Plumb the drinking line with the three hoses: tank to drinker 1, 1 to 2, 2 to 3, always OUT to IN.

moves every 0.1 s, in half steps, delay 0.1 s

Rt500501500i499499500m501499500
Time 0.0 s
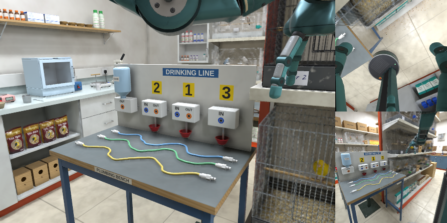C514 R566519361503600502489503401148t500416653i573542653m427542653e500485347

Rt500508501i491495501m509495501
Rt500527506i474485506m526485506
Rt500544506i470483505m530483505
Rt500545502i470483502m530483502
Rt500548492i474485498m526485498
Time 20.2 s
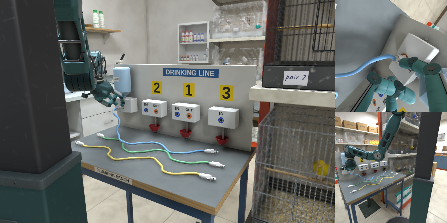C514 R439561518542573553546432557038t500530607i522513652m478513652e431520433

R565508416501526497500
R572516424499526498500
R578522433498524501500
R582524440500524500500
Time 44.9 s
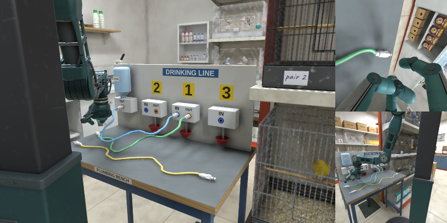C514 R417584512467573560464432564037t500530607i522513652m478513653e434524423

R502510499
R501502497500500500500
hold
R502502499
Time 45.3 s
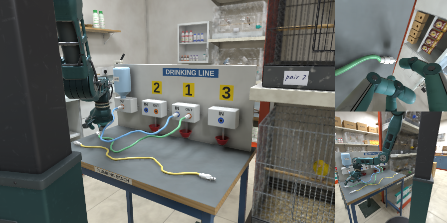C514 R417588513465573558463432563037t500530607i522513652m478513653e434524425

R502516499
R503532497
R501536497
R500530500
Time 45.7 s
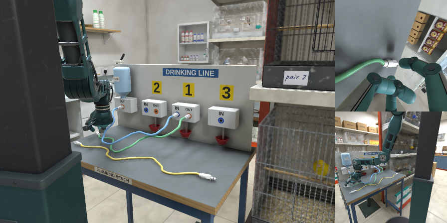C514 R417591512465573558463432563037t500530607i522513652m478513653e434524425

R500516500
hold
hold
Ri491495501m509495500
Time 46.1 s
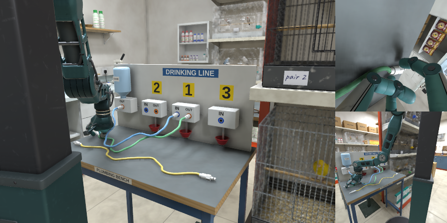C514 R417595512465573558462432563037t500530607i522513652m478513653e434523426

Ri480489493m521488492
R500502500i479488492m521488491
Ri478488488m521488488
Ri477487484m523487484
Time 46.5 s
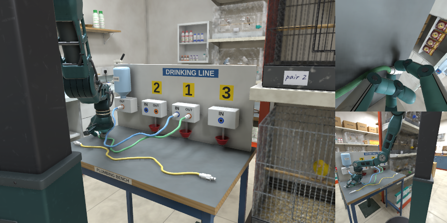C514 R417595512465573558462432563024t500530607i514508652m487507651e434523426

Ri477487484m523487483
hold
hold
hold
R499476498500506500500
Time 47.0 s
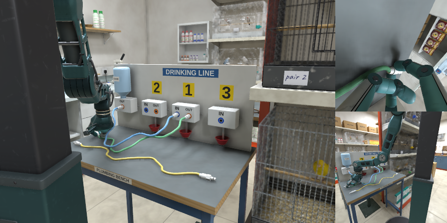C514 R417595512465573558463432563023t500530607i513508651m488507651e434523426

R496446495500514500500
R493418492500522500500
R494402483500528500500
R502404478499534498500
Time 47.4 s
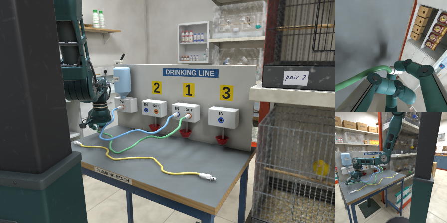C514 R417585511471574561469432567023t500530607i513508651m488507651e434525422

R514416475499538498500
R535438474500538500500
R555460475501538502500
R570480476501538502500
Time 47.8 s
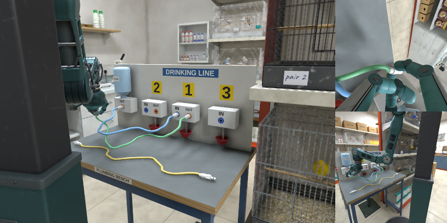C514 R421567506490574567487433573023t500530607i513508651m488507651e433526416

R579492477503538501500
R582502480502538499500
R582508485502538499500
R581512487500538500500
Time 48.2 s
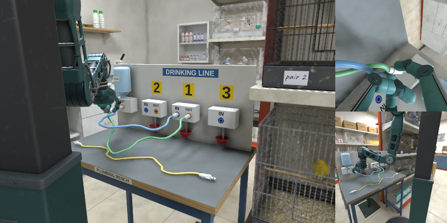C514 R438564501508573568509432572023t500530607i513508651m488507651e435527411

R581514489500538500500
R580516498500540500500
R577516506499538498500
R559512516501528497500
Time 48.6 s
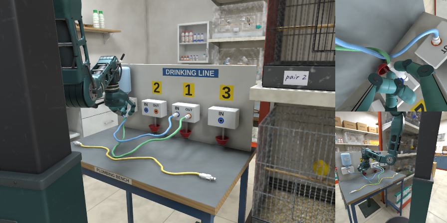C514 R456567499527573563530431566022t500530607i513508651m489506650e437527411

R537508520501520497500
R518504515
hold
R499498503500500500500
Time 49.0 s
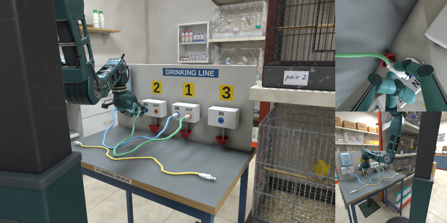C514 R465569502537572558539431561022t500530607i512507651m489506651e439526415

R498498501
hold
hold
hold
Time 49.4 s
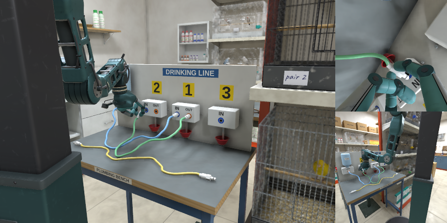C514 R465569502537572558539431561021t500530607i512507651m489507651e439526416

R489500481500490500500
R478500459500482500500
R477506449500474500500
R479514450500466500500
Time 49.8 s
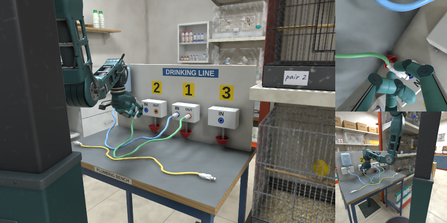C514 R462569497532572561534431564022t500530607i513507651m489506651e438527411

R483518455500464500500
R487518458498464501500
R487518460498464501500
R488516462498466501500
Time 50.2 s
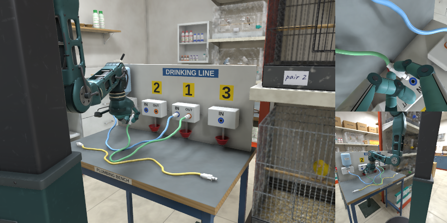C514 R458573487514573567515432571022t500530607i512507651m489506650e436528399

R488516462499466498500
R489518466499464498500
R495526481500464500500
R500540500500464500500
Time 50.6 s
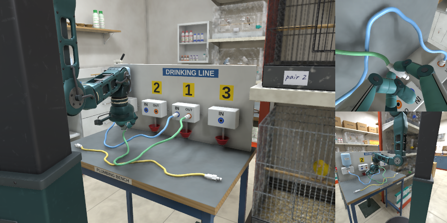C514 R455577480496573568495432573022t500530607i512507651m489506651e434528392

R505558519500464500500
R508572527500466500500
R506564523500474500500
R504548511499484498500
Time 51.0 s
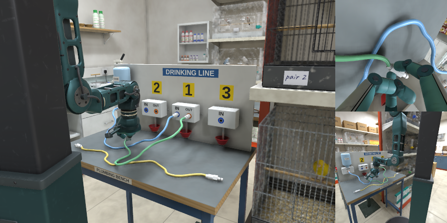C514 R455590484478573565477432569022t500530607i513507651m489506650e436528398

R503526503
hold
R498516494
hold
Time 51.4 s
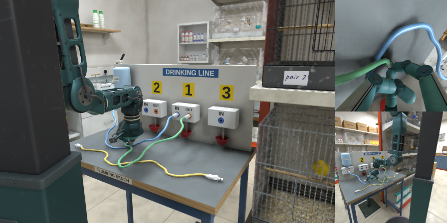C514 R456593485475572565473431567013t500530607i510506650m497501643e437528401

hold
Ri497498496m494504505
Ri512507498m484509504
Rm485508502
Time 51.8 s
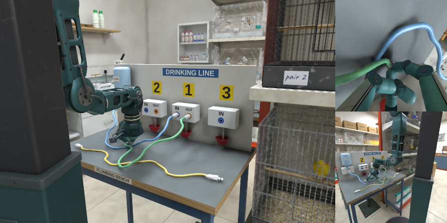C514 R456593485475572565473431567015t500530607i511506649m496502644e437528401

R496510501498500501500i512507497m487508499
Ri513507499m483510501
R500498500i504502503m491505505
Ri500500504m497501505
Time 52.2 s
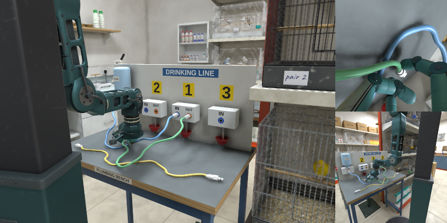C514 R456595485475573563473432568042t500530607i526515646m476514646e437528401

Ri496498503m503498503
Ri496498501
hold
Rm501499500
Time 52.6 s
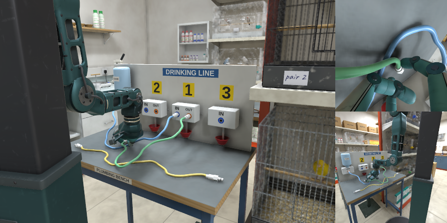C514 R456595484475573564473432568040t500530607i524514650m477513650e437528401

hold
hold
R500484500
R500470500
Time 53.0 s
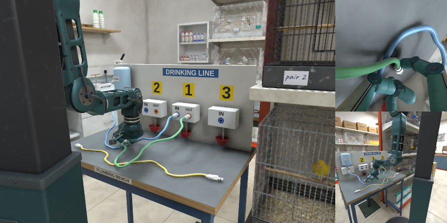C514 R456595484475573564473432568039t500530607i523513650m477513650e437528401

R500464500
R500466500
R500480500
Ri499500501m500500501
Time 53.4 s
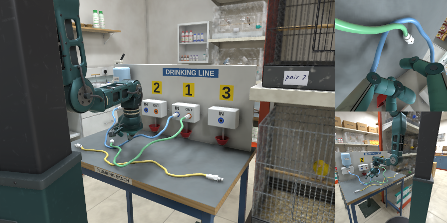C514 R456587485475573564473432568038t500530607i523513650m477513650e437528400

Ri499500502m500500502
R500500500
hold
hold
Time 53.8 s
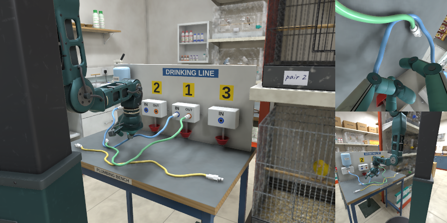C514 R456587484475573564473432568038t500530607i523513652m477513652e437528400

R494480500
R485462499
R472456500497504499500m501500500
R460464502497506499500
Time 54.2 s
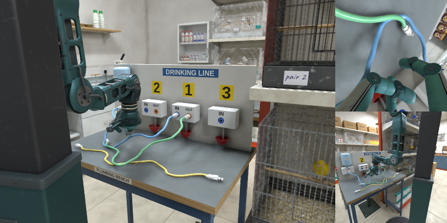C514 R454582484476573563474432568038t500530607i522513652m477513652e437528400

R453500507500506500500
R455538512503506501500
R467548508
R479538501
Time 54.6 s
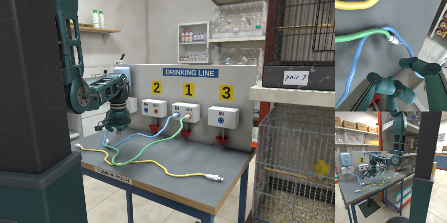C514 R444584486479573565477432570037t500530607i522513652m478513652e436528397

R490520497
R497506499
hold
hold
R502506518
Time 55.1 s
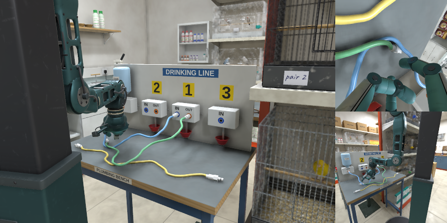C514 R442588486479573565477432569037t500530607i522513652m478513652e435528397

R502514533501502502500
R492516531
R481514518
R469508503
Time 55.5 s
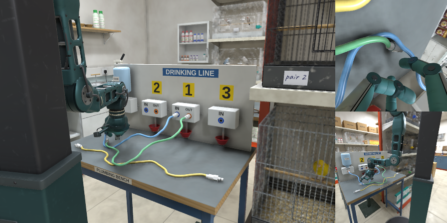C514 R442590491479573565478432569037t500530607i522513652m478513652e436528401

R462502490
R464502483
R470504483
R483502489
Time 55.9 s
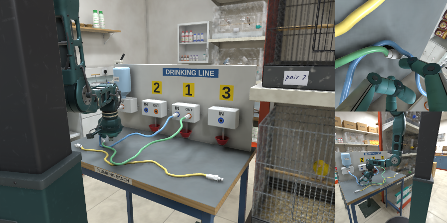C514 R435591490479573565478432569037t500530607i522512652m478513652e436528400

hold
Ri501501501
R499502498
hold
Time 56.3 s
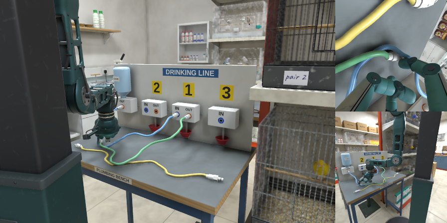C514 R433591489479573565478431569036t500530607i521512652m478513652e436528398

hold
R504494494499498498500
R512488485
R511486472499498498500i502501500
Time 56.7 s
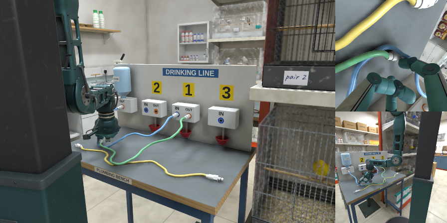C514 R433591488479573565478432570037t500530607i521512652m478513652e436528398

R506490464i503502500
R503494463
R502498470
R500502483
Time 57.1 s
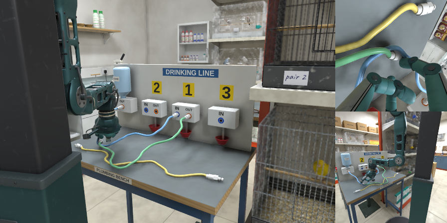C514 R435589482479573565477432569038t500530607i523513652m478513652e435528391

R500500496i500500501
R500500500i498499501
R500500500i497498500
Ri498499500
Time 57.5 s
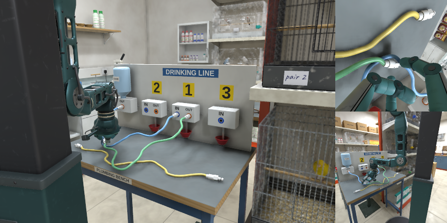C514 R435589479479573564477432570038t500530607i523514653m478513652e435528389

Ri500500499
hold
hold
R502504499498504507500
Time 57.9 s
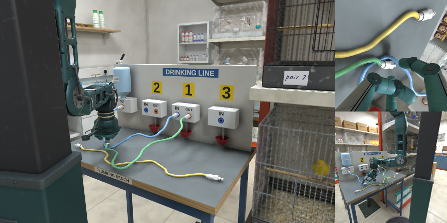C514 R435589479479573565477432570037t500530607i522513652m478513652e435528389

R503508497495508517500
R503510497494508519500
R502512495494508519500
R504514494494512524500
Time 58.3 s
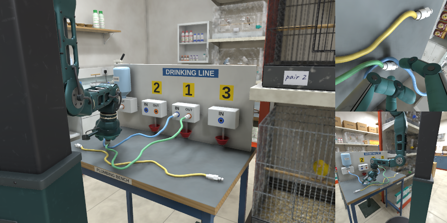C514 R435590479475573564486432572037t500530607i522513652m478513652e434528391

R504516494495512525500
R502512495495508517500
R501508497
hold
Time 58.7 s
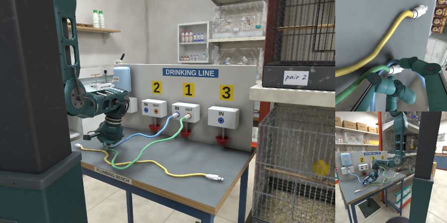C514 R436593478468571563502434575037t500530607i522513652m478513652e434528393

hold
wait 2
Ri492495500m509495500
Ri480488493m520489493
Ri480488492m520488492
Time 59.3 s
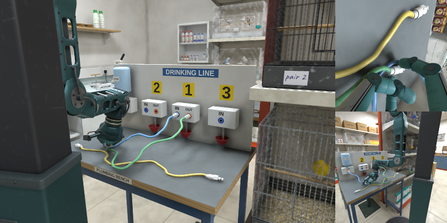C514 R436594478468571563502434575035t500530607i521512652m479512652e434528393

Ri480488490m521488489
Ri478487486m522487486
R500502500501500502500i478487485
hold
